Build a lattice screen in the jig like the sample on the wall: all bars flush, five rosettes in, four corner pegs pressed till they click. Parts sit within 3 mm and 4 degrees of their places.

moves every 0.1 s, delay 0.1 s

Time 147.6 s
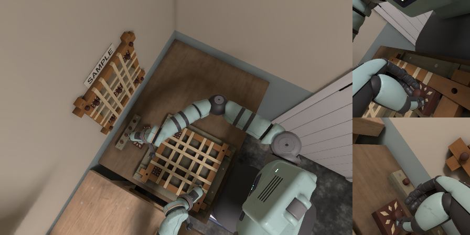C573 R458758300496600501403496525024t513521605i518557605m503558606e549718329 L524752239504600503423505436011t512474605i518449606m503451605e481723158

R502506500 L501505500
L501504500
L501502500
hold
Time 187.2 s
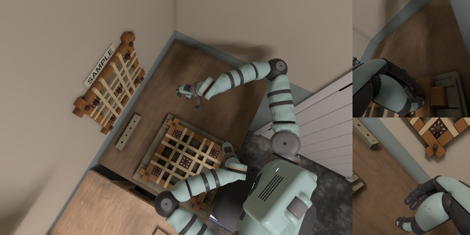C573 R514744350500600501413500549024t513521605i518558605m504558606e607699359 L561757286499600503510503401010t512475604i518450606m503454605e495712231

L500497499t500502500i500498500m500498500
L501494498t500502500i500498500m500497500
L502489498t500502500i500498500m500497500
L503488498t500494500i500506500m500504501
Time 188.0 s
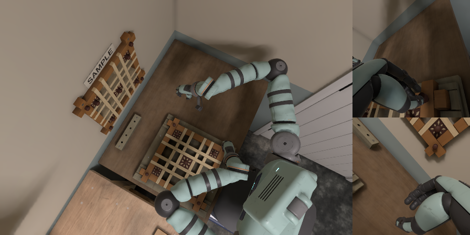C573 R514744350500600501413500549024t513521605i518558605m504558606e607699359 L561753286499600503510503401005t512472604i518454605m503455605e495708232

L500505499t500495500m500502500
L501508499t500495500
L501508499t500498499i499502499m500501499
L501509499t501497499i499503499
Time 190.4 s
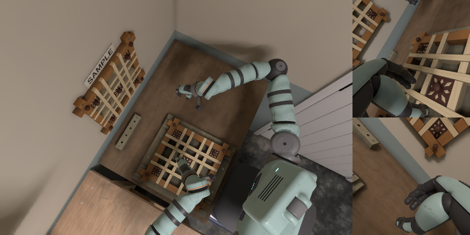C573 R514744349500600501413500549024t513521605i518558605m504558606e607699359 L509748267499600501555501416040t513487605i518434605m503434605e477703189

L451495479500486500500
L451495479499486501500
L451495479499486501500
L451495479500487500500
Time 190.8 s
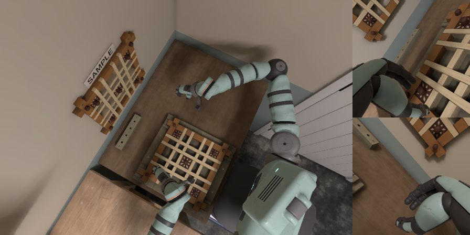C573 R514744349500600501413500549024t513521605i518558605m504558606e607699359 L486746258500600500571500430040t513487605i518434605m503434605e477702173

L451495479500487500500
L453496480499487501500
L458496482499488501500
L469496486500491501500
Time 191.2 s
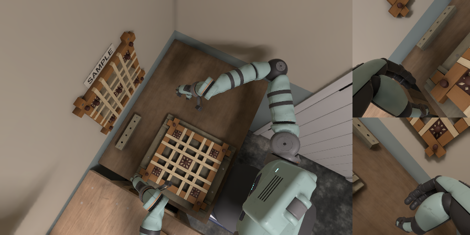C573 R514744349500600501413500549024t513521605i518558605m504558606e607699359 L465745250500600499584499445040t513487605i518434605m503434605e479701163

L482497491500495501500
L492498496500497501500
L498498499
L501498500500500500500
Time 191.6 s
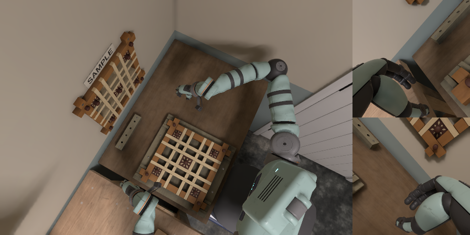C573 R514744349500600501413500549024t513521605i518558605m504558606e607699359 L457744247500600499588500452040t513487605i518434605m503434605e480701160

hold
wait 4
L502498500
hold
L501499499
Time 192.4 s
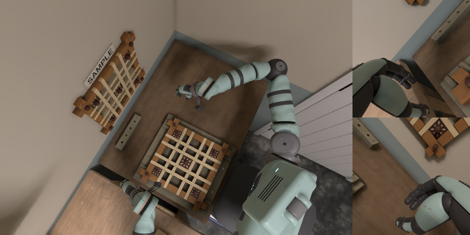C573 R514744349500600501413500549024t513521605i518558605m504558606e607699359 L457744247500600499588500452040t513487605i518434605m503434605e480701160

hold
hold
hold
hold
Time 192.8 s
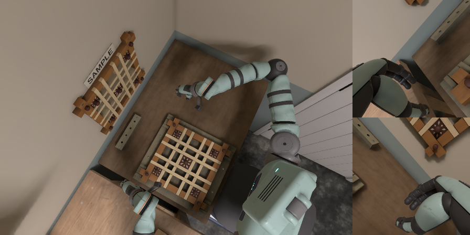C573 R514744349500600501413500549024t513521605i518558605m504558606e607699359 L457744247500600499588500452040t513487605i518434605m503434605e480701160

hold
hold
hold
hold
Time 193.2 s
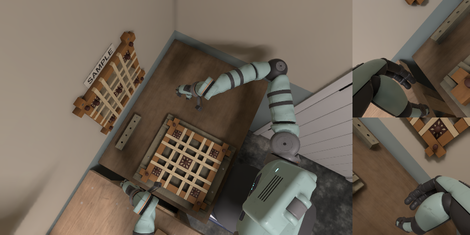C573 R514744349500600501413500549024t513521605i518558605m504558606e607699359 L457744247500600499588500452040t513487605i518434605m503434605e480701160

done
